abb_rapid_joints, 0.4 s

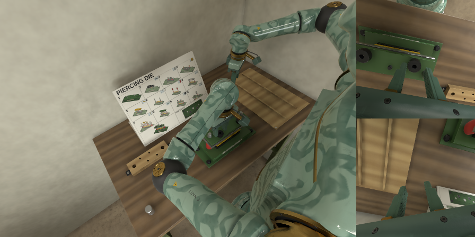R joints 88 66 -96 102 -124 95 -2, 445 -367 155, 0 0 -100, -19 98 0, 35. L joints 67 0 -78 99 112 -132 -57, 345 -72 157, 0 -1 -100, 30 95 0, 35. Torso joints 389. Base. Camera 156 298 779, 46 -41 -79, -77 -63 -12
T_ROB_R: MoveAbsJ [87.7,65.7,-95.5,102.4,-124.1,94.8,-1.9], vmax, fine, tool0;
T_ROB_R: g_MoveTo 34.9;
T_ROB_L: MoveAbsJ [66.9,-0.2,-77.6,98.8,111.6,-132.3,-56.5], vmax, fine, tool0;
T_ROB_L: g_MoveTo 34.9;
Set_torso [389.0];
Set_base [0.0,0.0,0.0];

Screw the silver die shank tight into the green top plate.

T_ROB_R: MoveAbsJ [87.5,65.6,-95.6,102.3,-124.1,94.6,-1.8], vmax, fine, tool0;
T_ROB_L: MoveAbsJ [74.2,13.1,-77.5,110.2,120.7,-130.3,-41.1], vmax, fine, tool0;
Set_torso [390.3];
